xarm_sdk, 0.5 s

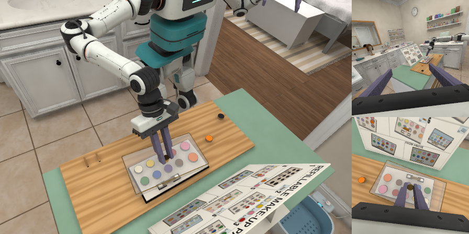R 536 -522 97, 43 -3 -90, -5 -100 0, 21. L 393 249 338, 49 -85 -19, -87 -49 -2, 128. Base. Camera 765 -779 706, -41 50 -76, 68 72 10
right.set_servo_cartesian([536.5, -522.3, 96.7, 179.8, -25.8, -3.0])
right.set_gripper_position(137)
left.set_servo_cartesian([393.0, 248.6, 338.2, -173.7, -79.1, -66.5])
left.set_gripper_position(850)
base.move(0.0, 0.0, 0.0)

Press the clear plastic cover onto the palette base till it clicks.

right.set_servo_cartesian([542.3, -508.7, 77.6, 179.8, -25.8, 2.7])
right.set_gripper_position(0)
left.set_servo_cartesian([392.8, 248.7, 338.2, -173.7, -79.2, -66.6])
